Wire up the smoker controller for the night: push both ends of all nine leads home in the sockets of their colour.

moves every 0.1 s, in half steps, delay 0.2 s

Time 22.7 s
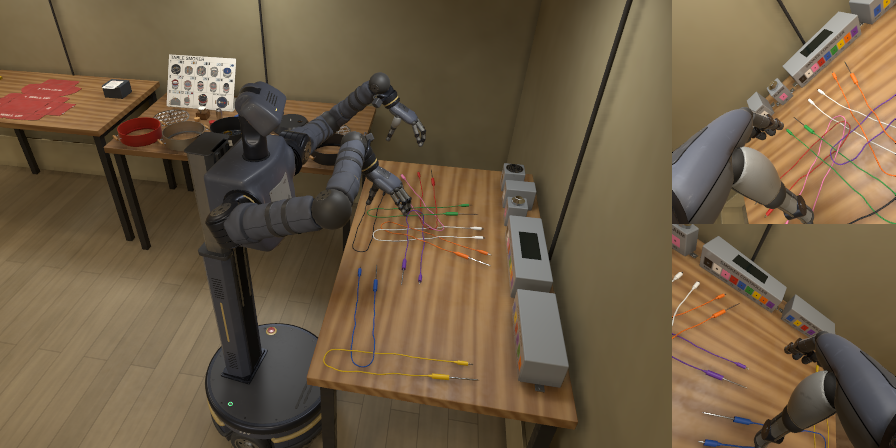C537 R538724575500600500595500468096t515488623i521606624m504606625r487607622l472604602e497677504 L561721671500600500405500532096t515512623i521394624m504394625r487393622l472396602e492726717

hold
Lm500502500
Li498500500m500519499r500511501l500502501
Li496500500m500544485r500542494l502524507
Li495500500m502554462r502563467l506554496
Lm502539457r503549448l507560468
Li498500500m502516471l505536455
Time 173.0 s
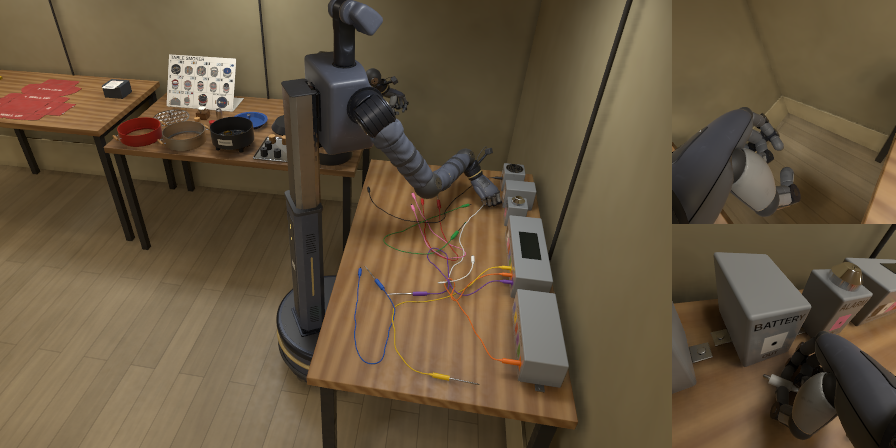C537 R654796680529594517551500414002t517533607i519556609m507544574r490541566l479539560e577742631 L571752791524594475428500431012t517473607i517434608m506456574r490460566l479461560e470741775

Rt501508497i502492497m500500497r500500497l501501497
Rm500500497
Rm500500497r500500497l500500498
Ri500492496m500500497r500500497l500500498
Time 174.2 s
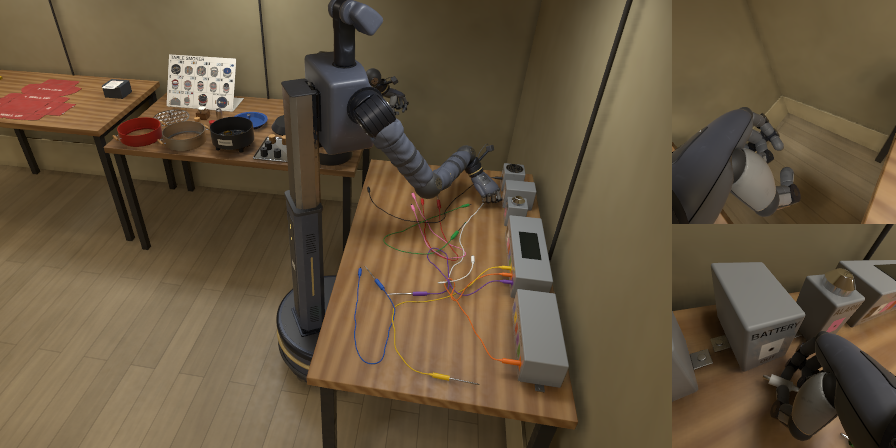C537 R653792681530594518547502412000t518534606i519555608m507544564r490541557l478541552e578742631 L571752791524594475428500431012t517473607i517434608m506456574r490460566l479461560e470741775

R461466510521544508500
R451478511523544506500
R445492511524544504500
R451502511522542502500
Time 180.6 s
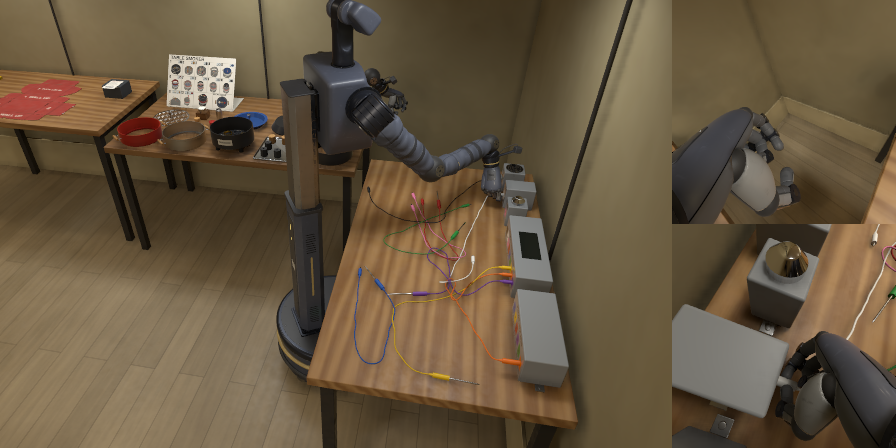C537 R660788680540588526476537410000t514537605i519556608m507545563r490543556l478542551e582735646 L570751791524594475428500430012t517473607i517434608m506456574r490460566l479461560e470741775

R498498500
R498498500
hold
Rt505521486i505478484
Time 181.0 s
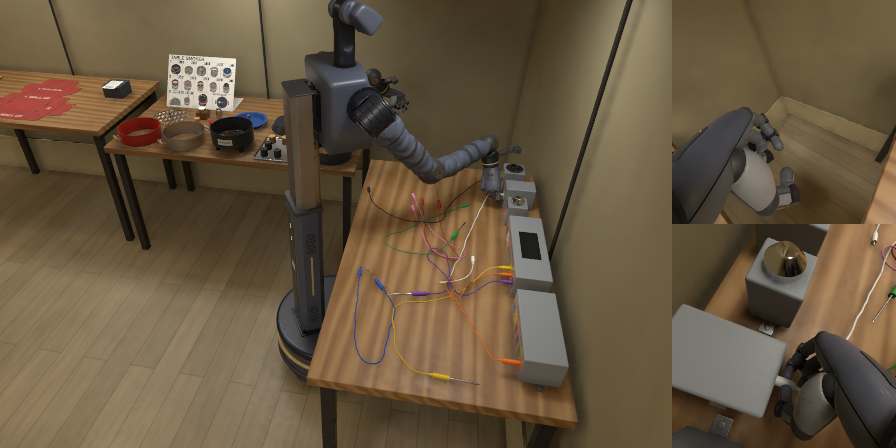C537 R660788680540588526476538410000t515537606i519556608m507545563r490543556l478542551e581737645 L571752791524594475428500431012t517473607i517434608m506456574r490460566l479461560e470741775

Rt504518490i504481488m500501499r499500499
Rt504517490i504482488
Rt504511494i503488492m500499502r500499502l501499501
R502500502t503501499i500500497m500499506r500499504l501498505
Rt502493501i499509499m499499510r500498508
R504500502t502491502i499510500m499501507r500499505l501499506
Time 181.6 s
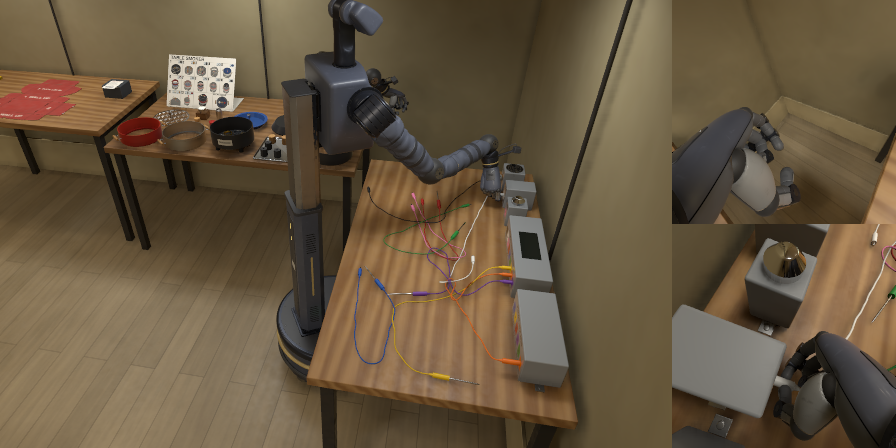C537 R659787680540588527477538410000t515536606i518556608m507545563r490542557l478541552e581737645 L571752791524594475428500431012t517473607i517434608m506456574r490460566l479461560e470741775

R502500500t501492502i499509500m500500506
R496500498t500497500i499503500r500500502l501499503
R492494497t500500499r500500502l500500502
R487486495500498500500i500499500r500500502l500500501
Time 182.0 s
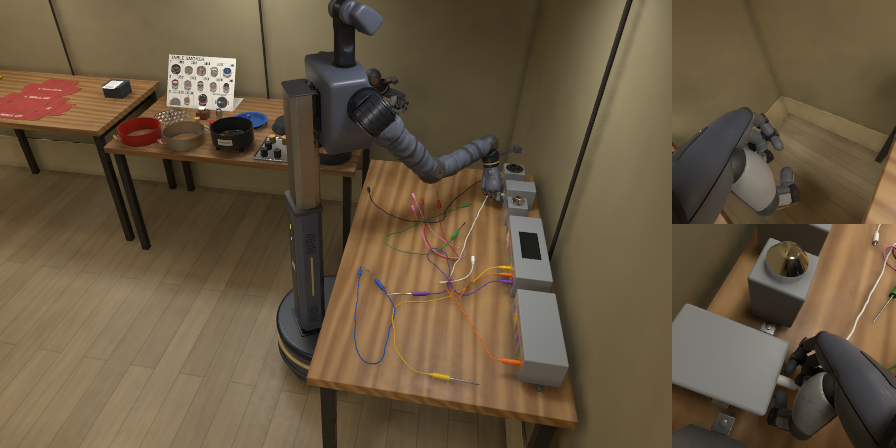C537 R660787681540588527477538410013t518527608i517567608m506544573r490541563l479539558e582736645 L571752791524594475428500430012t517473607i517434608m506456574r490460566l479461560e470741775

R479472486502492498500
R470460475504484498500r500499501
R456454456508472497500e468538417
R444454439512458497500
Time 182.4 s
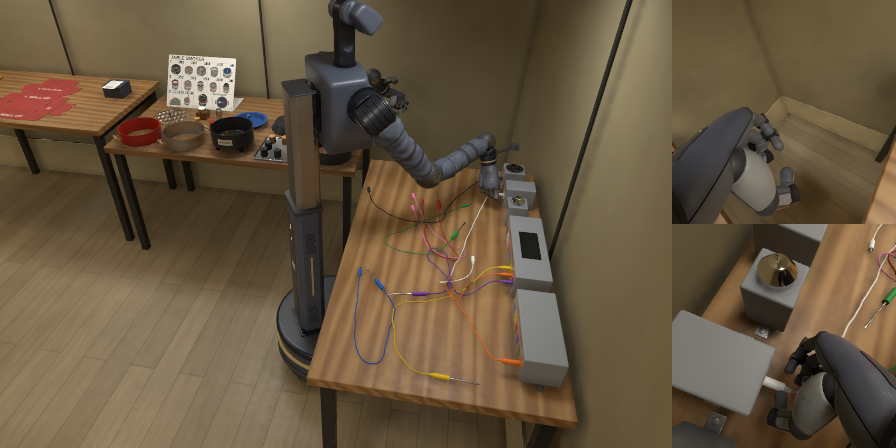C537 R656783679540587529481539410012t518528606i517566608m507544574r490541565l479539560e579739642 L571752791524594475428500431012t517473607i517434608m506456574r490460566l479461560e470741775

R437464424510452497500
R432474416508450497500
R430484414504450498500e439506367
R430490416500452498500e440490369
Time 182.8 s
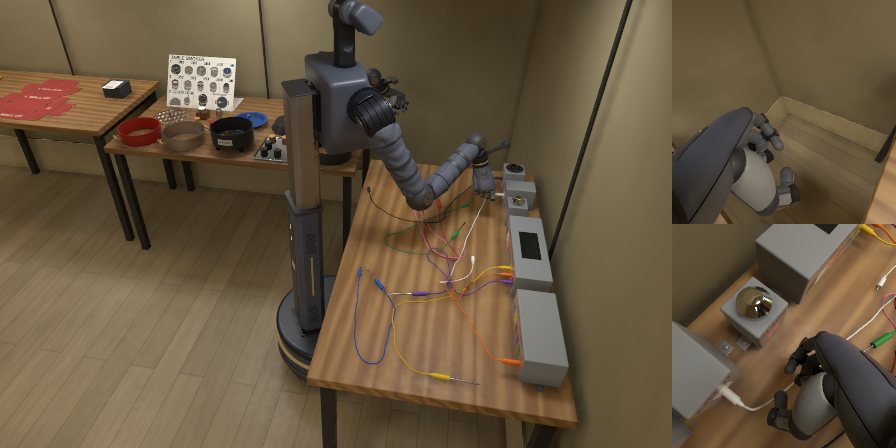C537 R643774665530583546510545411012t518528606i517566608m507544574r490540566l479539560e570747620 L571752791524594475428500431012t517473607i517434608m506456574r490460566l479461560e470741775

R430496416492454497500e438480375
R430502416486456495500e437468379
R428510418481458492500e431454384
R429518422479462486500e425440388
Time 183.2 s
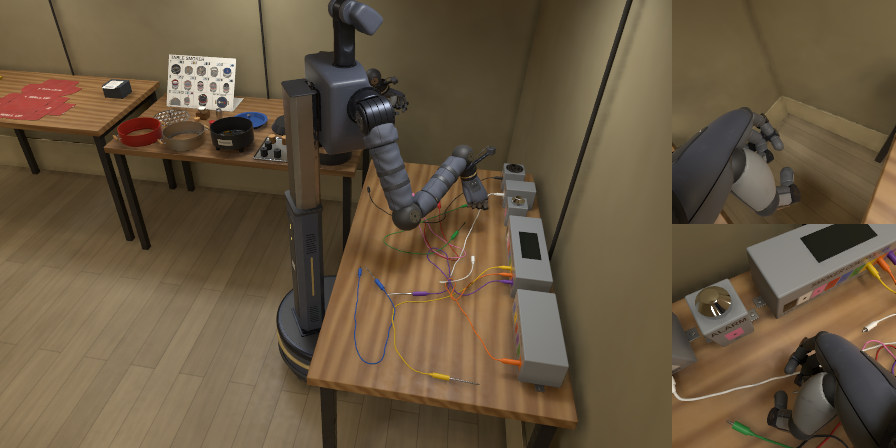C537 R626772647514585551543542420012t518528606i517566608m507544574r490540566l479539560e556746592 L571752791524594475428500431012t517473607i517434608m506456574r490460566l479461560e470741775

R431530424474464480500
R433538428472466479500
R442544441476472478500
R456546456482478478500
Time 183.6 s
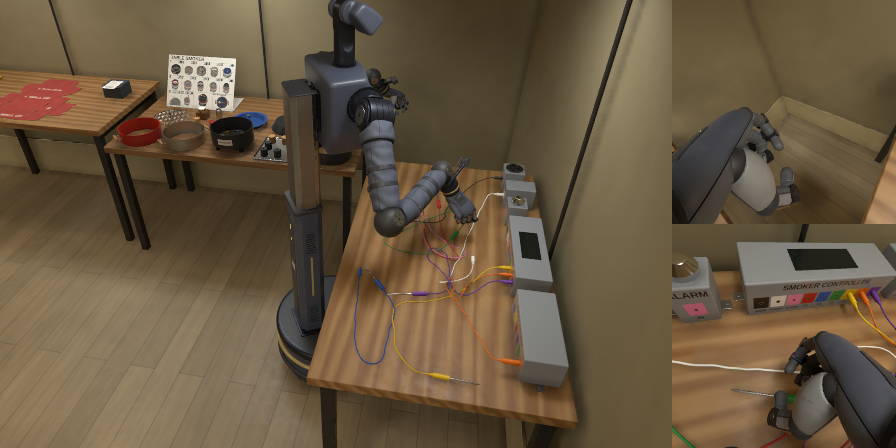C537 R611777629511592539569521431012t518528606i517566608m507544574r490540566l479539560e539733567 L571752791524594475428500431012t517473607i517434608m506456574r490460566l479461560e470741775

R471544473486484483500
R485536485491488489500
R493520495
hold
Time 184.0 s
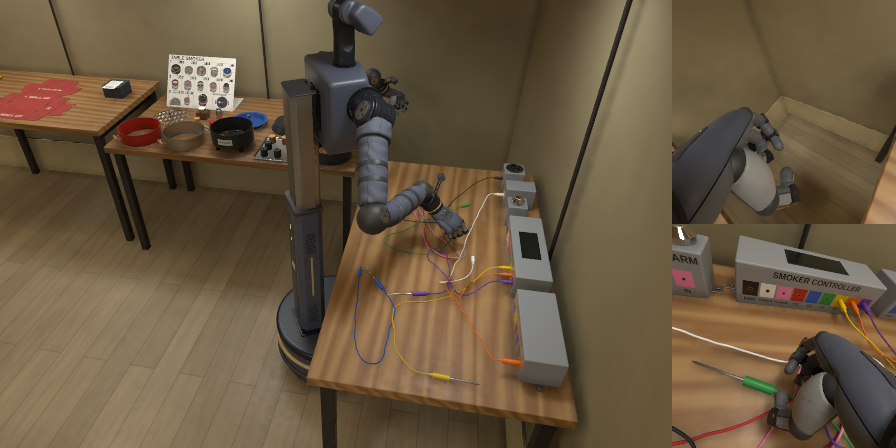C537 R602787620519594529581502441012t518528606i517566608m507544574r490540566l479539560e526723558 L571752791524594475428500431012t517473607i517434608m506456574r490460566l479461560e470741775

hold
hold
R500500500e490506505
Re466522521
Re445536535
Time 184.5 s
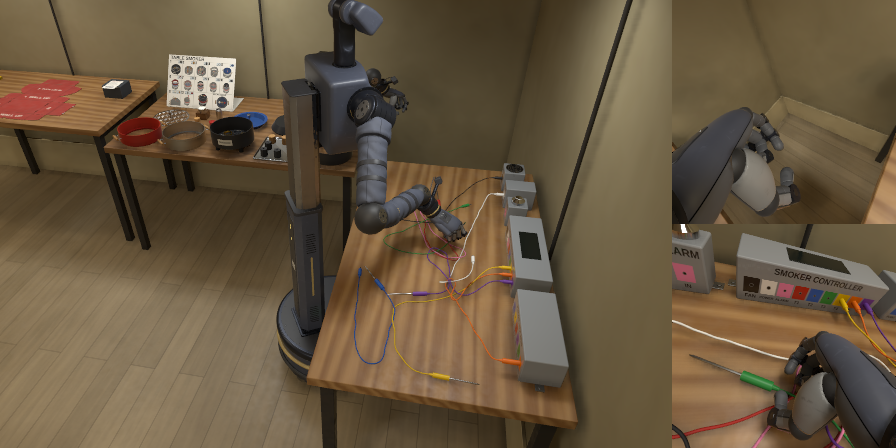C537 R602788620520594528582500442012t518528606i517566608m507544574r490540566l479539560e524723558 L571752791524594475428500430012t517473607i517434608m506456574r490460566l479461560e470741775

Re440540544
Re440538550
Re445536555
Re447534559
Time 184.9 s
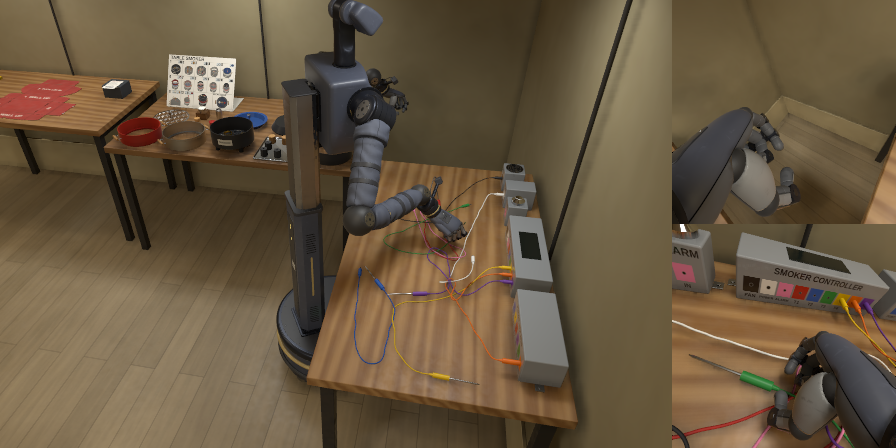C537 R602788620519594528582501442012t518528606i517566608m507544574r490540566l479539560e514730565 L571752791524594475428500431012t517473607i517434608m506456574r490460566l479461560e470741775

Re452534563
Re456532566
Re467524555
hold
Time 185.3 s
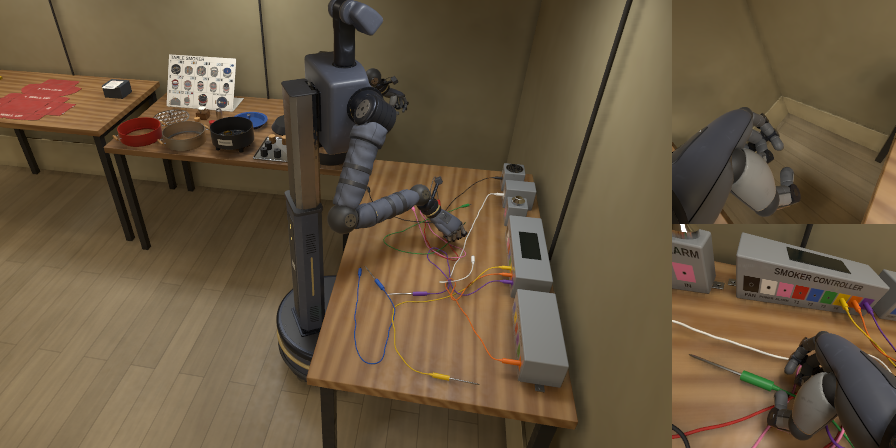C537 R602788620519594528582501442012t518528606i517566608m507544574r490540566l479539560e503738578 L571752791524594475428500430012t517473607i517434608m506456574r490460566l479461560e470741775

hold
hold
R509504511500498500500
R518512522
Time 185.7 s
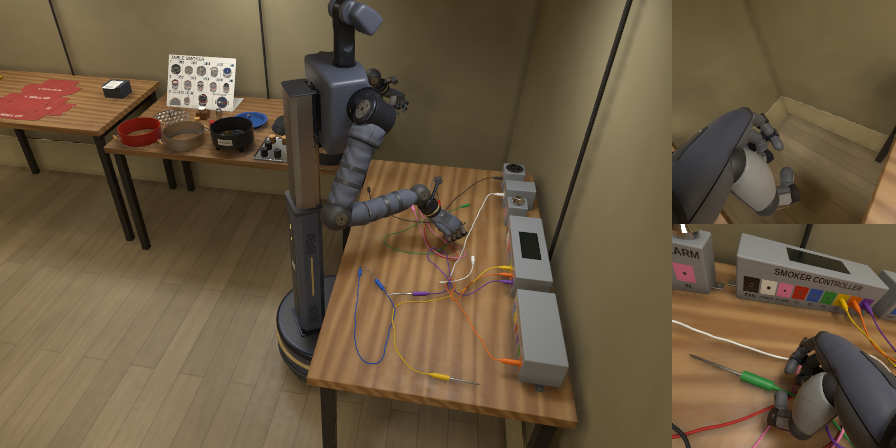C537 R602788620520594528582500442012t518528606i517566608m507544574r490540566l479539560e499741585 L571752791524594475428500430012t517473607i517434608m506456574r490460566l479461560e470741775

R521526528498496500500
R520536524498494498500
R511532515
R502520504
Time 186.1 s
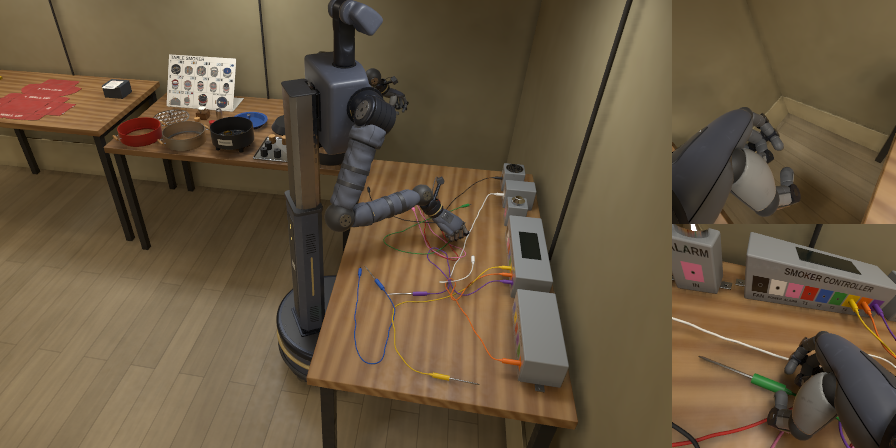C537 R605791624519594528583500444012t518528606i517566608m507544574r490540566l479539560e502744587 L571752791524594475428500430012t517473607i517434608m506456574r490460566l479461560e470741775

R500508500
R500502500
hold
Rm499499501
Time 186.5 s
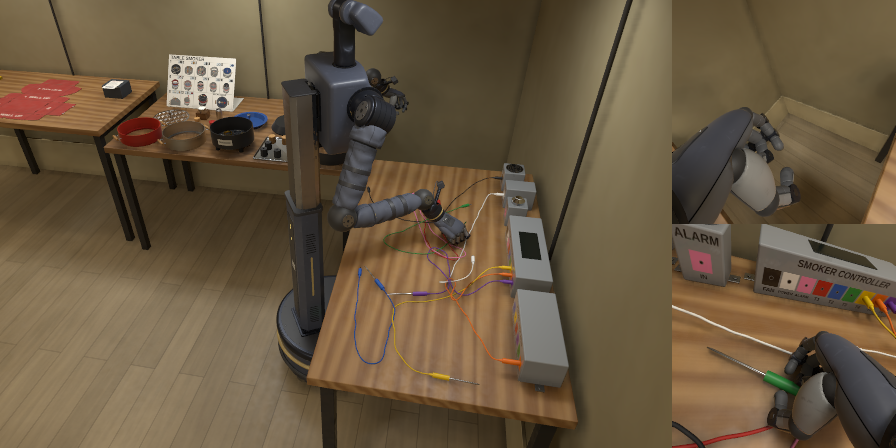C537 R607796625519594528584499445012t518528606i517566608m507544574r490540566l479539560e504745590 L571752791524594475428500431012t517473607i517434608m506456574r490460566l479461560e470741775

Rt500504500i501496500
Rt500505500i501495500
Ri500495500
Rt499500500i500495500
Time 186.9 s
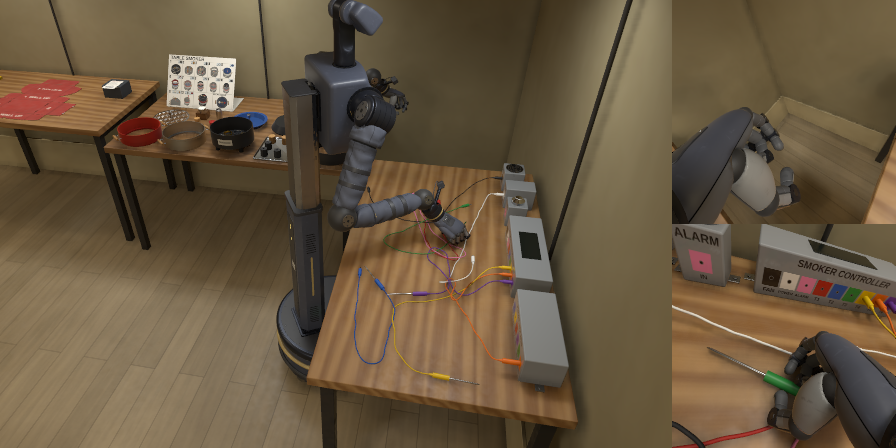C537 R607796626519594528584499445011t518529606i518565608m506543574r490540566l479539560e504745590 L571752791524594475428500431012t517473607i517434608m506456574r490460566l479461560e470741775

Rt500497500i501495500
Ri501495500
Ri500495500
Ri500495500
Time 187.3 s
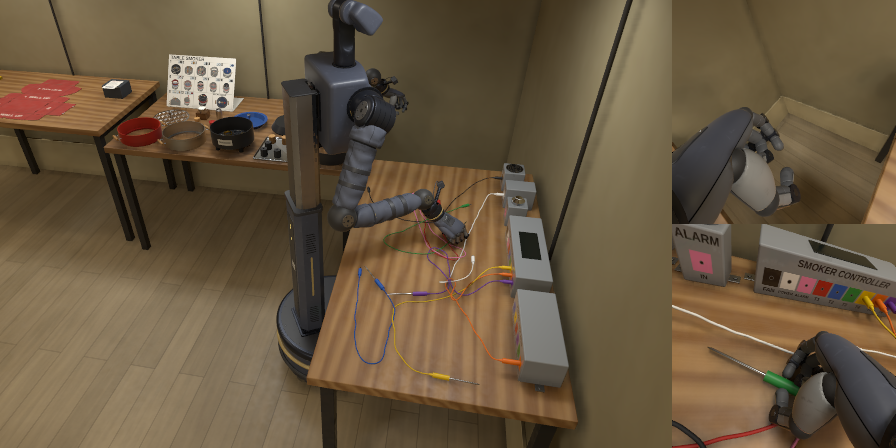C537 R607796626519594528584499445006t517530607i518559608m506543574r490540566l479539560e504745590 L571752791524594475428500430012t517473607i517434608m506456574r490460566l479461560e470741775

Rt500502499i500499499m501501500
Rt500506498i501496497m501501498r500500498l500500498
Rt501510497i502493496m500500497r500500497l501500497
Rt501509497i502492496m500500497r500500497
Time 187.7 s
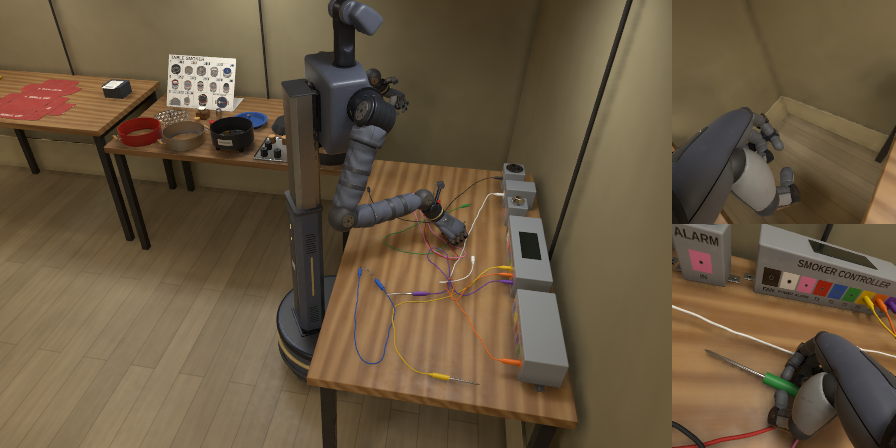C537 R607796625519594528584499445005t518529606i519555608m506543574r490540566l479539560e504745590 L571752791524594475428500431012t517473607i517434608m506456574r490460566l479461560e470741775

Rt500506498i500493497m500500497r500500497l501501497
Rt500504498i500494497m500500497r500500497
Rm500500497r500500497l500500498
Rt500505498i501493497m500500497r500501497l500500498
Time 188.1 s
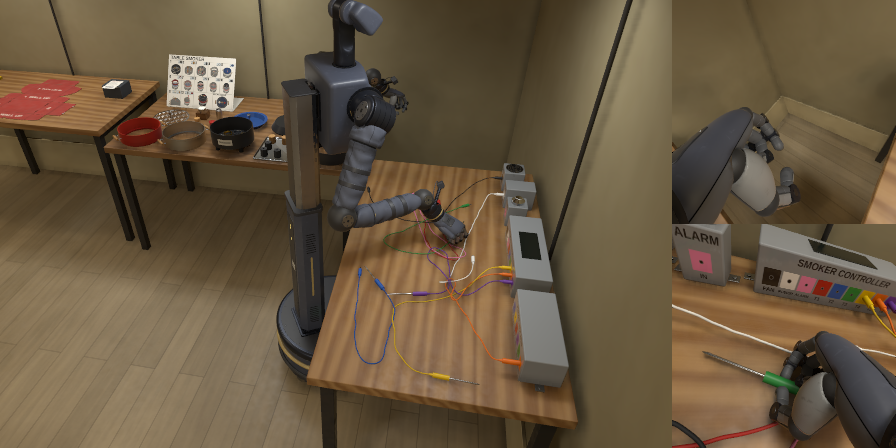C537 R606796626519594528584499445002t518533606i519556608m506544570r490540562l479539556e504745590 L571752791524594475428500431012t517473607i517434608m506456574r490460566l479461560e470741775

Rt500505497i501492496m500500497l500500498
Rt500506497i501491496m500500497r500501498l500501498
Rt501509495i502489494r500501498
R500494498t501514493i503484491m500501498l500501499
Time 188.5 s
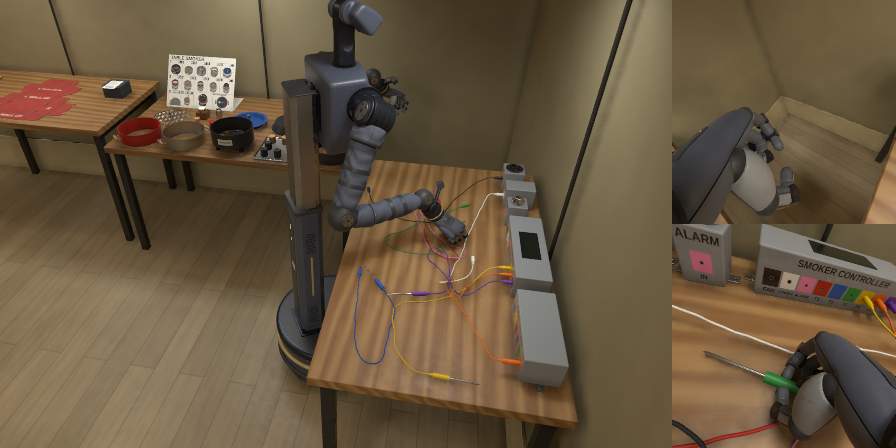C537 R606796626519594528584499445002t518533606i518556609m506544566r490541559l479540553e504745590 L571752791524594475428500431012t517473607i517434608m506456574r490460566l479461560e470741775

R499484494t502514492i504484490r500501499l500501499
R498468482500506498500t501510495i502487493m500501498l500501499
R495454466498512498500t501506497i502491496r499501499
R488446439496518496500i501491495
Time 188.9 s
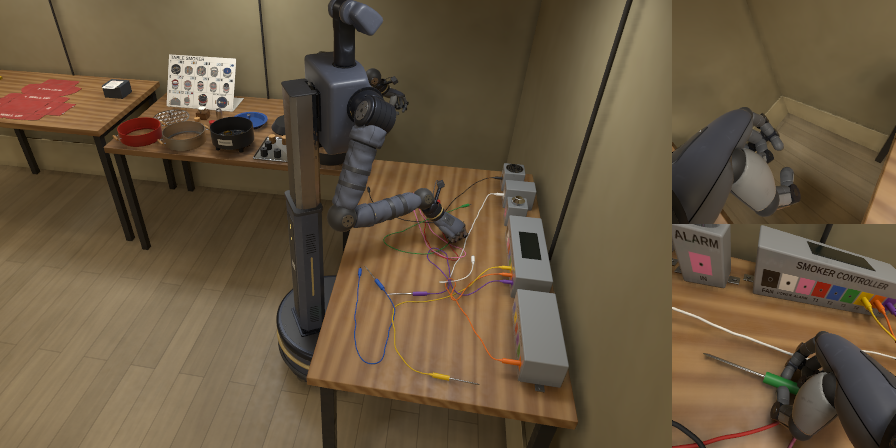C537 R606794625519594528584499445001t517534606i518556609m506544564r490542557l478541552e503745589 L571752791524594475428500430012t517473607i517434608m506456574r490460566l479461560e470741775

R482448411495526494500e462472481
R480458395495530492500t501507496i500490494e456468482
R480468387493530493500t501509495i501489493e459470488
R479476385491530493500t501510494i503487492e461474496
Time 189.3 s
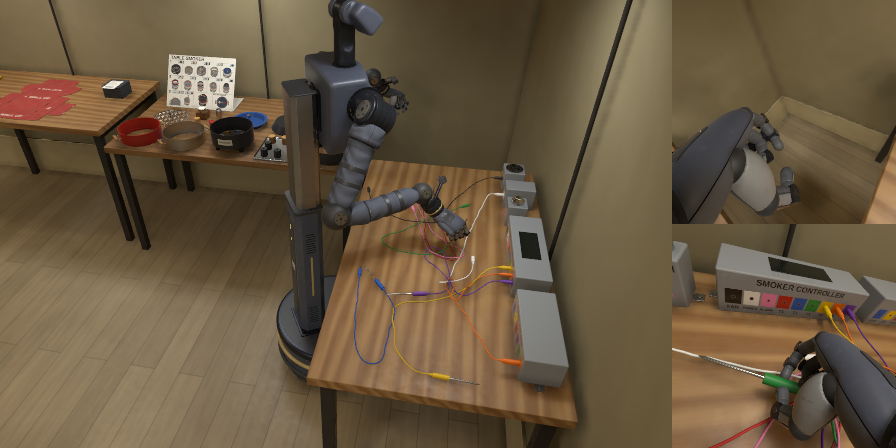C537 R604784612526594523575495434002t517533607i520556609m506545562r490543556l478542551e498741586 L571752791524594475428500431012t517473607i517434608m506456574r490460566l479461560e470741775

R479482385491530495500t501512493i503486491e468478499
R479486383491532495500t501513493i503485490e476484500
R481490383491532495500t501514492i503484489e482488502
R481494383489530495500i503484489e488494503
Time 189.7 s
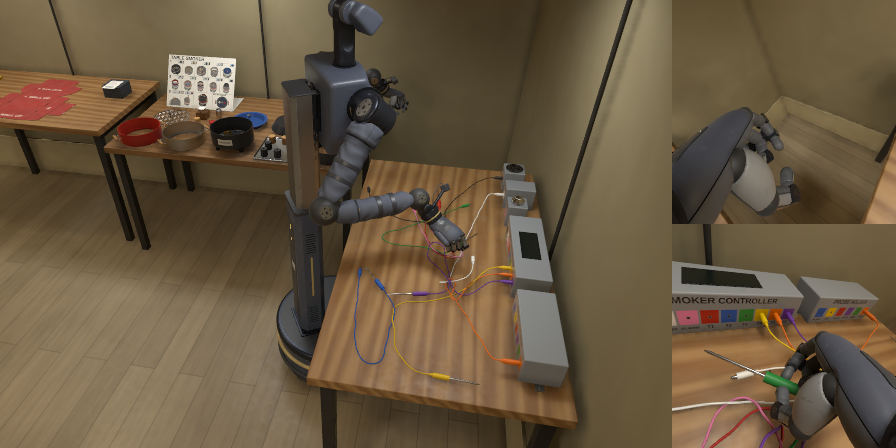C537 R600778586534593511558488419002t518534606i518556609m506545562r489543556l478542551e489735584 L571752791524594475428500431012t517473607i517434608m506456574r490460566l479461560e470741775

R481498383490530497500t501513493i502485491e496498502
R479500381490532497500t500508496i501490494r500501499e504502500
R481500383490532497500t500506497i501491495l500500499e510506497
R481504383490530497500t500507496i502490494e518510496
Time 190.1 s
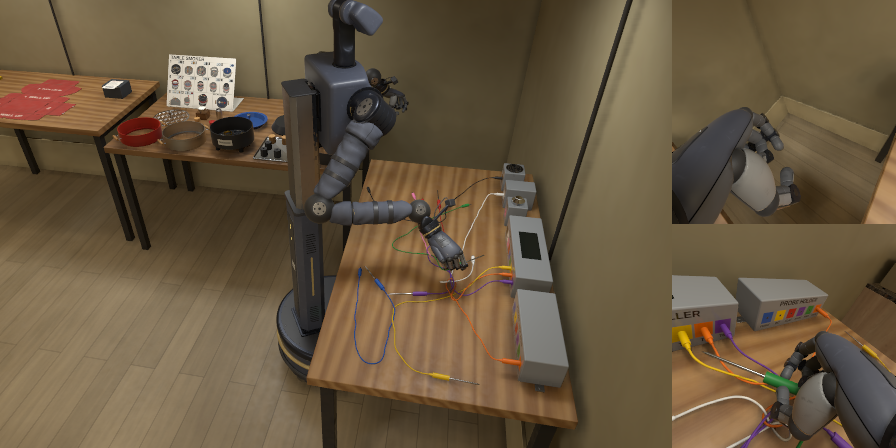C537 R595776559538592496537481409002t517534606i519556609m506545562r489543556l478542551e486733584 L571752791524594475428500431012t517473607i517434608m506456574r490460566l479461560e470741775

R481506383490530499500t500506497i502491495e526512494
R481508383490532499500t500508496i502489494l501500500e533514491
R483512385490532499500t500507496i502490494e541516488
R485516385488530501500t500509495i502488493e547516484
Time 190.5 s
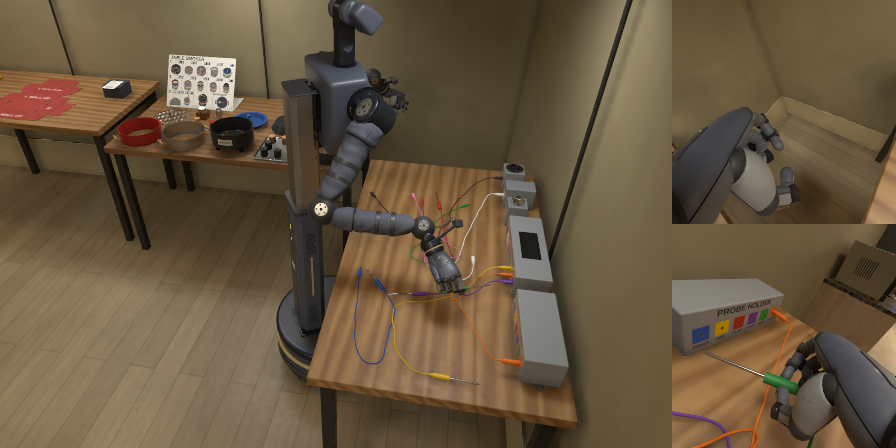C537 R590777532537591481514474405002t517533607i519556609m506545562r490543555l478542550e490734583 L571752791524594475428500431012t517473607i517434608m506456574r490460566l479461560e470741775

R486520387488530501500t501510494i503487492e555516483
R491522402490526501500t501512493i500487491e557514485
R499524424494520501500t502513492i498487491e555512485
R507522449496514502500t502515491i503484489e549510489
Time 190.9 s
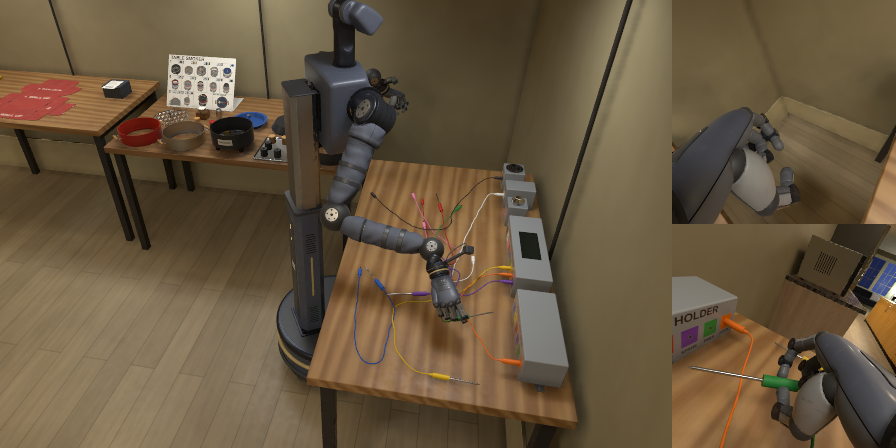C537 R586780506531589465491466406001t516533607i523555609m506545562r490543555l478542550e500737579 L571752791524594475428500431012t517473607i517434608m506456574r490460566l479461560e470741775

R512520473496510502500e540508494
R509512489t501512493i502486491
Rt501508496i502490494
Rt500506496i501491495
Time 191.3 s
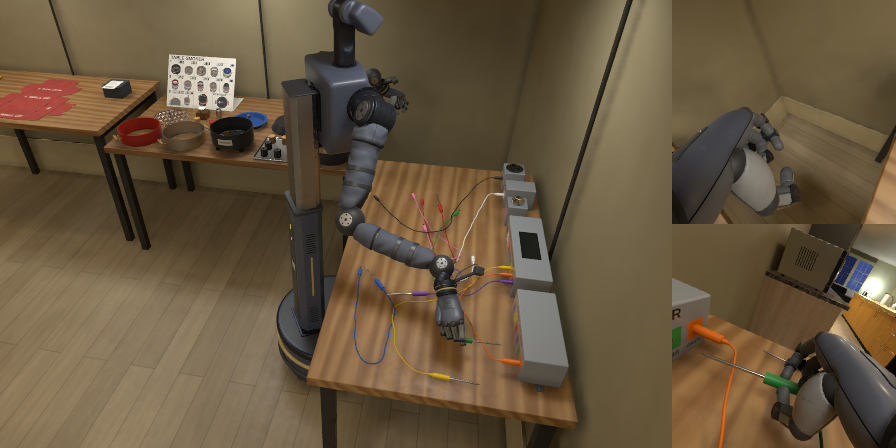C537 R587785493525588459481463409002t517534607i519556609m506545562r490543555l478542550e510739577 L571752791524594475428500431012t517473607i517434608m506456574r490460566l479461560e470741775

hold
Rt500506496i500491495
hold
R502500500
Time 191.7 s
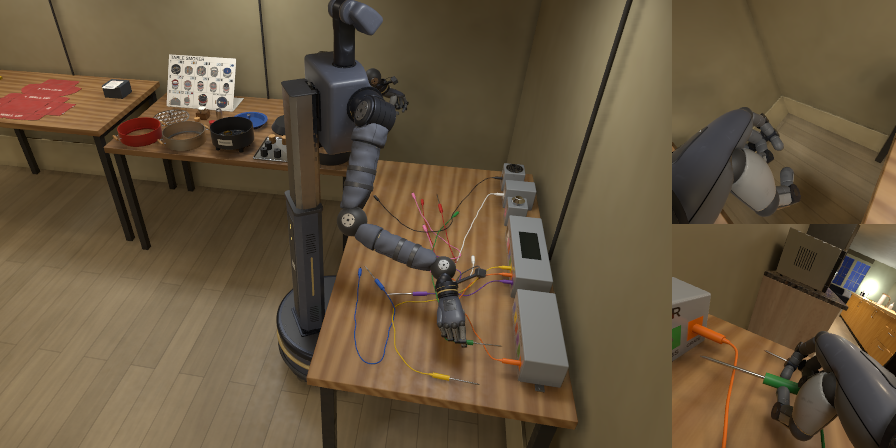C537 R587786493525588459480463409002t517534607i518556609m506545562r490543555l478542550e511739576 L571752791524594475428500431012t517473607i517434608m506456574r490460566l479461560e470741775

R512502499500504498500
R524506496500506496500
R536506495497508494500
R540504494498508496500
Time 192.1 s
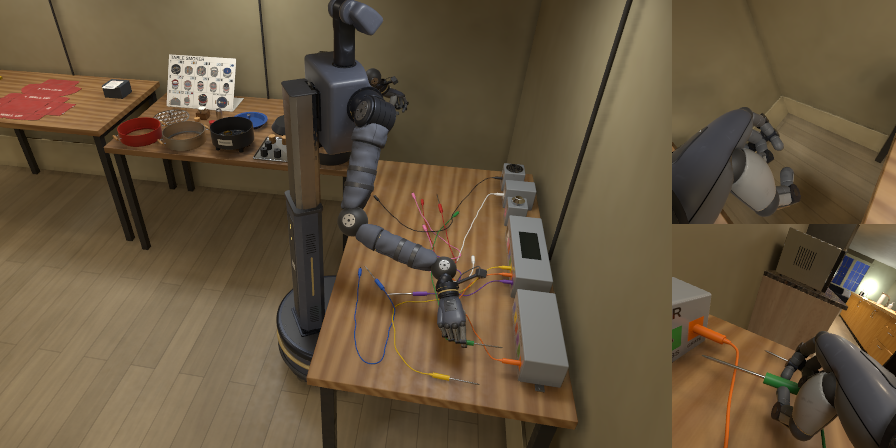C537 R588786493525587458479463410002t516534607i518556609m506545562r490543555l478542550e513740577 L571752791524594475428500431012t517473607i517434608m506456574r490460566l479461560e470741775

R530502495500504498500
R518500496
R510500499
R506500497
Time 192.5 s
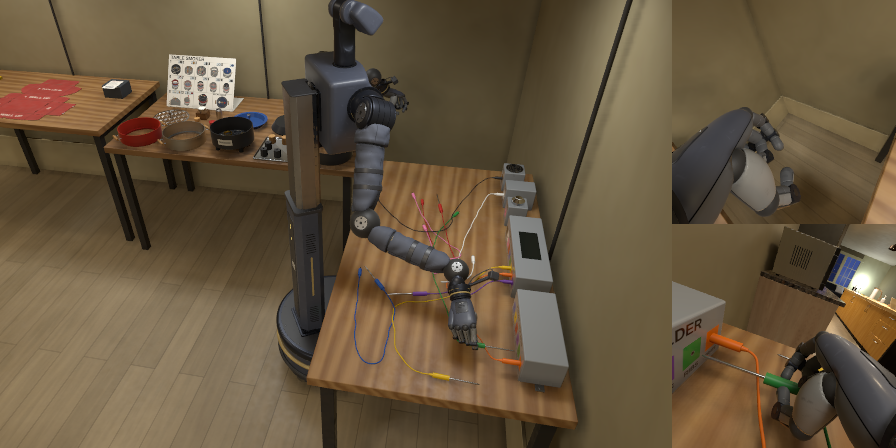C537 R596787491525586456474463411002t516534607i518556609m506545562r490543555l478542550e522742577 L571752791524594475428500430012t517473607i517434608m506456574r490460566l479461560e470741775

R506500497
R508500499
R508500499
R508498499
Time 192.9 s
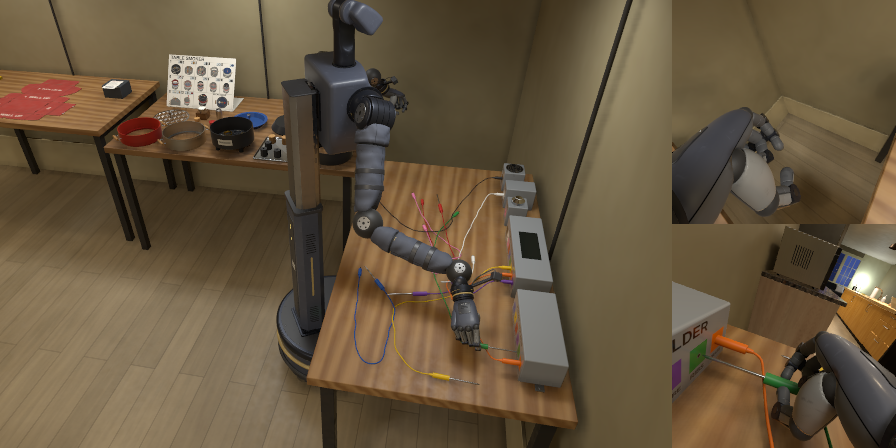C537 R598787491526586456474463411002t516534607i518556609m506545562r490543555l478542550e524742576 L571752791524594475428500431012t517473607i517434608m506456574r490460566l479461560e470741775

R510498499t500507496i502489493
R512500499t501509495i503487492
Rt501510494i503486491
Rt502512494i503485491
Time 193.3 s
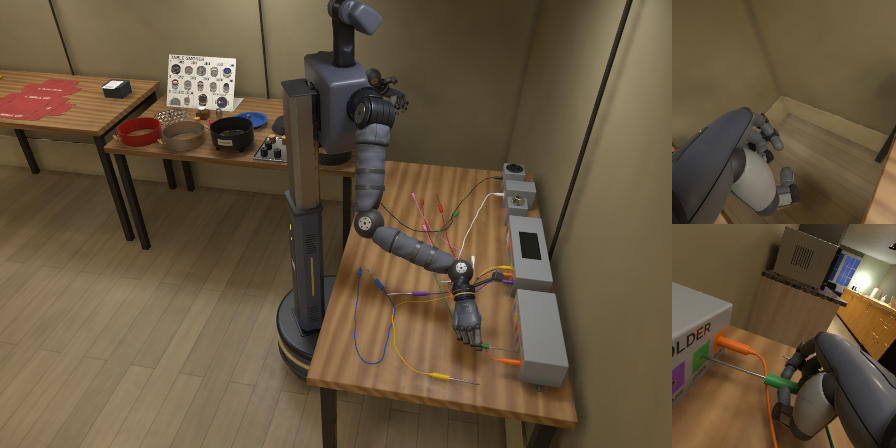C537 R598787491526586456473463411002t516534606i518556609m506545562r490543555l478542550e525742576 L571752791524594475428500431012t517473607i517434608m506456574r490460566l479461560e470741775

Rt502513493i503484490
Rt502514492i503483489
L502500500
R504500500
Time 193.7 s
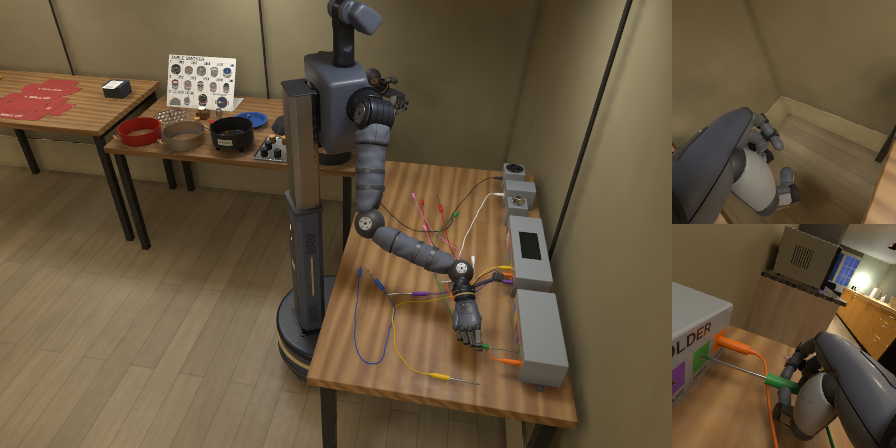C537 R598787491525586456473463411001t515534606i519556609m506545562r490543555l478542550e525742576 L571752791524594475428500431012t517473607i517434608m506456574r490460566l479461560e470741775

R498500502
R484500503
R472500505
R470500505t502512493i502485491
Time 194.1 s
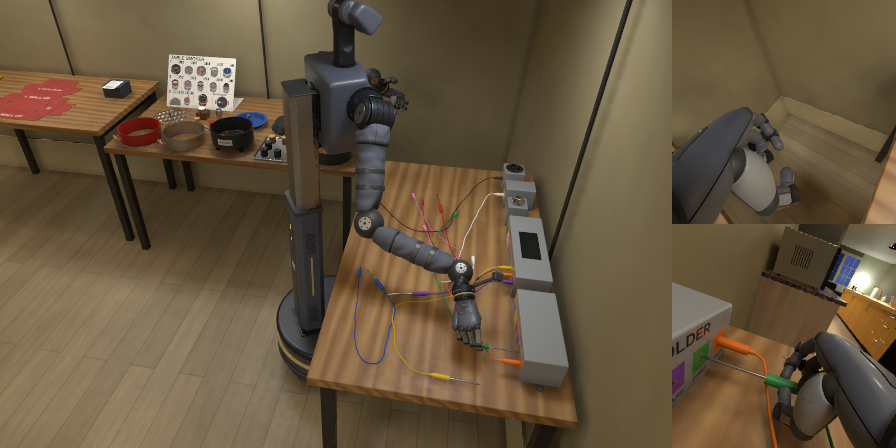C537 R598787491526586456473463411001t515534606i519556609m506545562r490543555l478542550e524742577 L571752791524594475428500430012t517473607i517434608m506456574r490460566l479461560e469741775

R476500504t501507496i501489494
R486498501t501506497i501491495e486496497 L502500500
Re493496495
hold
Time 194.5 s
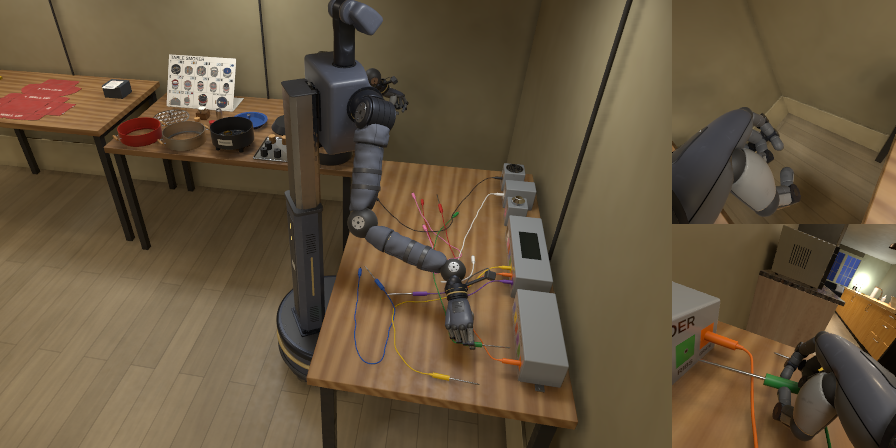C537 R593787492526586456474463411001t515534607i519556609m506545562r490543555l478542550e519742578 L571752791524594475428500430012t517473607i517434608m506456574r490460566l479461560e469741775

R504500502 L498500500
R504500502500502498500
R512500501497506494500
R522498500497508492500
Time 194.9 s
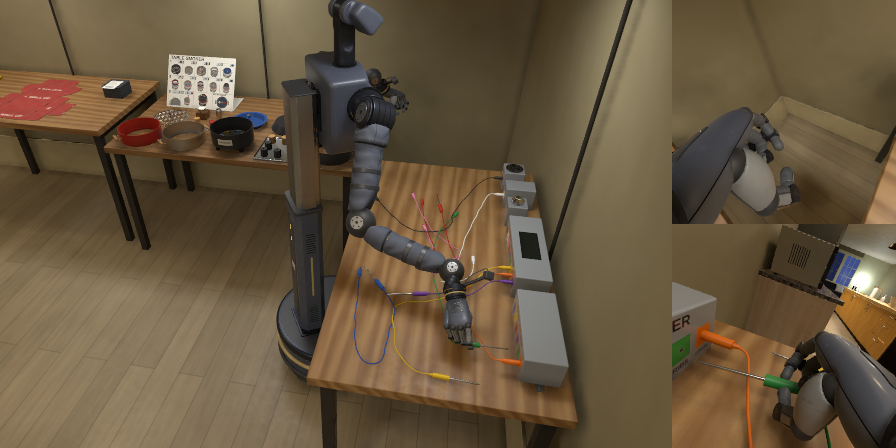C537 R592787492526586456474463411002t515533607i519556609m506545562r490543555l478542550e518742577 L571752791524594475428500430012t517473607i517434608m506456574r490460566l479461560e470741775

R524500498499506494500
R518500496
R512498497
R508498497
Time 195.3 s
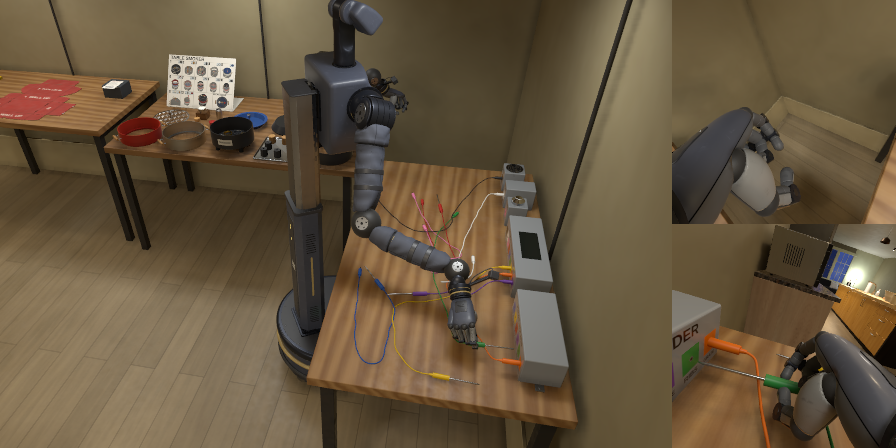C537 R596787492528584454468463413002t515533607i519556609m506545562r490543555l478542550e523743578 L571752791524594475428500431012t517473607i517434608m506456574r490460566l479461560e470741775

R506500499
R506500499
R508500499
R508500499
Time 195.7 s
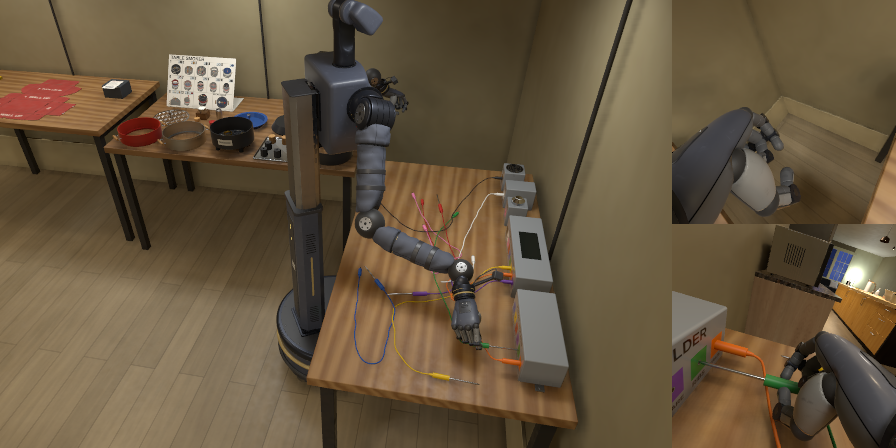C537 R598787491528584454468463413002t515533607i519556609m506545562r490543555l478542550e525743578 L571752791524594475428500431012t517473607i517434608m506456574r490460566l479461560e470741775

R506500499
R504500500
R504498500
hold
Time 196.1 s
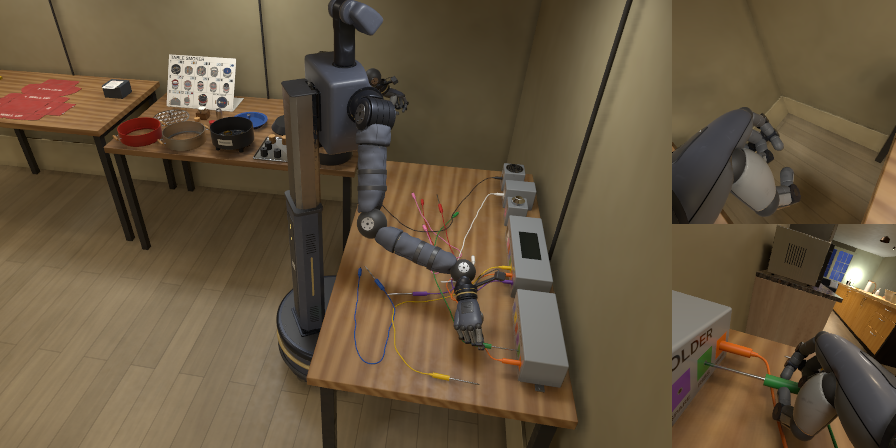C537 R600787491528584454468463413002t515533607i519556609m506545562r490543555l478542550e527743578 L571752791524594475428500431012t517473607i517434608m506456574r490460566l479461560e470741775

hold
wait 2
R500502500t502510494i502488492m500500501r500500501l500500501
R502502500t502512493i502486491
R506502499i502486491
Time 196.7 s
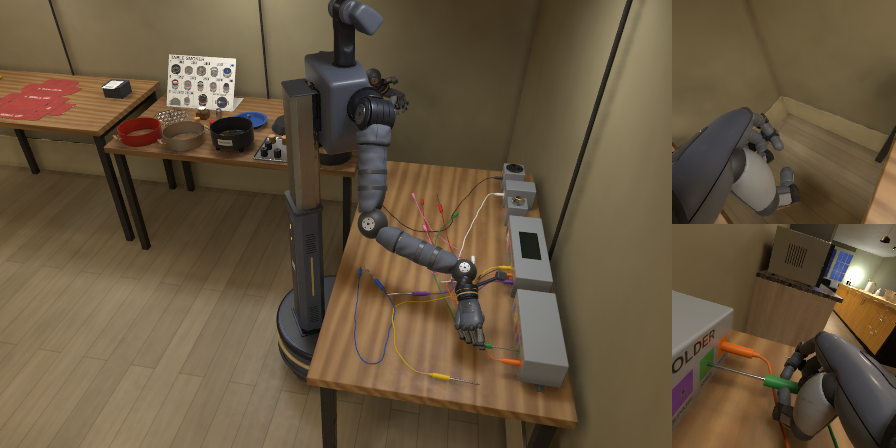C537 R600787491528584454468463413002t515533607i519556609m506545562r490543555l478542550e527743578 L571752791524594475428500430012t517473607i517434608m506456574r490460566l479461560e470741775

R510500499t503513493
R516500499t504516491i502483489
R522498496t503513493i502486492m500500499r500500499
R530498493
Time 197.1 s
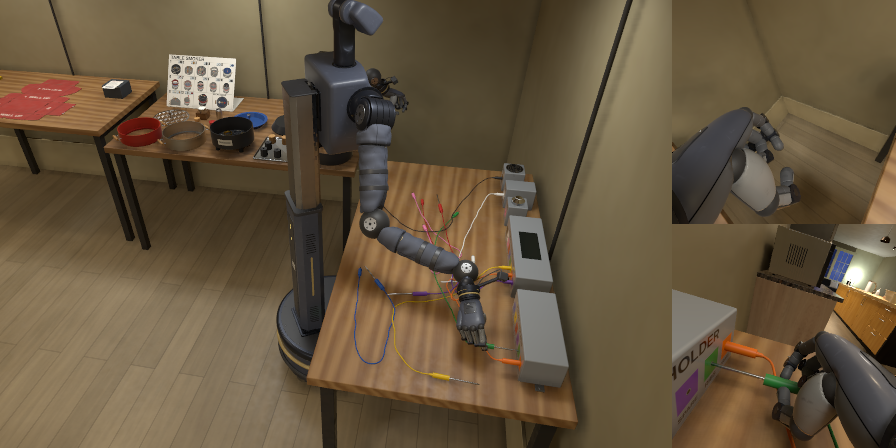C537 R602787491528584454468463413002t516534607i519556609m506545563r490543556l478542551e529743578 L571752791524594475428500431012t517473607i517434608m506456574r490460566l479461560e470741775

R537500493i503486491
R543500492t504514492i504484490
R550498493t505517490i504482488
R554498493t506519489i505480486
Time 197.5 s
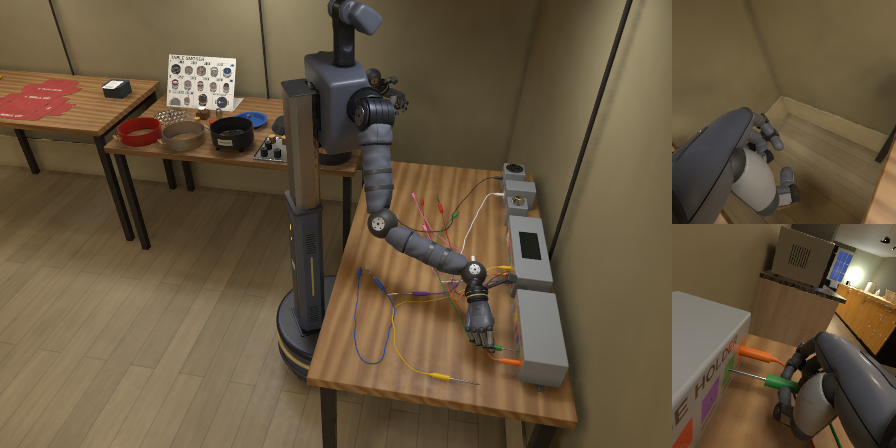C537 R608787489527585454468463413001t515534607i518556609m506545562r490543556l478542551e535742577 L571752791524594475428500431012t517473607i517434608m506456574r490460566l479461560e470741775

R558500493t506521487i505478484
R552498495t506523485i506476482
R540496500t507525482i507474479
R530496501
